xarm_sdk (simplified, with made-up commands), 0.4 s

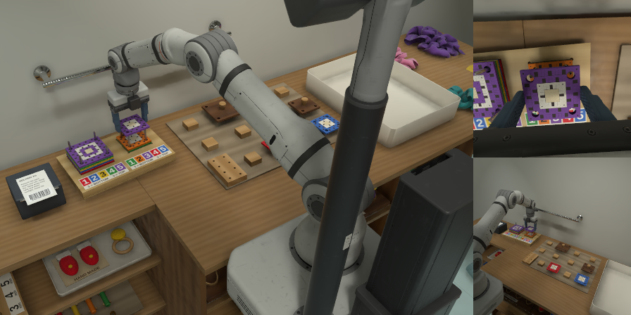R 764 155 103, 5 0 -100, 6 -100 0, 79. Base. Camera -419 578 994, 63 -43 -64, -55 -83 2
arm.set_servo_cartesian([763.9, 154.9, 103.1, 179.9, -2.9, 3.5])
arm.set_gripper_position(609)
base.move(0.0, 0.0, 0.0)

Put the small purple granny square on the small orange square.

arm.set_servo_cartesian([764.0, 155.0, 66.7, 179.9, -2.9, 3.6])
arm.set_gripper_position(531)
base.move(-0.1, 0.0, 0.0)
